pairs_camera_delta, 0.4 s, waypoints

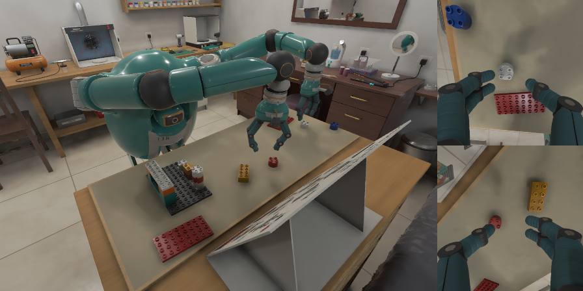R 144 0 679, -3 83 56, -100 -4 1, 47, tips 0 -32 145, 12 31 146, -12 31 146. L 353 -127 913, 4 82 57, -76 40 -51, 47, tips 0 33 145, 12 -31 146, -12 -31 146. Base. Camera 1334, -2 -83 -56

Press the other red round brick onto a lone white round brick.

R: position x=+36 y=+23 z=+41 rotation rx=-0.1 ry=+0.3 rz=-0.4 grip=+1 thumb thumb_x=+0 thumb_y=+0 thumb_z=+0 index index_x=+0 index_y=+0 index_z=+0 middle middle_x=+0 middle_y=+0 middle_z=+0 | L: position x=+7 y=+8 z=+13 rotation rx=+0.0 ry=+0.1 rz=-0.5 grip=+1 thumb thumb_x=+0 thumb_y=+0 thumb_z=+0 index index_x=+0 index_y=+0 index_z=+0 middle middle_x=+0 middle_y=-1 middle_z=+0 | base forward=+0 left=+0 turn_left=+0.0
